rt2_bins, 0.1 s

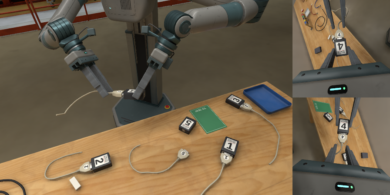R 661 250 226, 16 65 -74, 88 26 41, 36. L 624 362 227, 50 -37 -79, -86 -29 -41, 49. Camera 1059 636 645, -66 -37 -65, -43 90 -7

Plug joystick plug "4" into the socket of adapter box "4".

0 128 115 134 128 128 128 183 129 128 127 128 128 128 177
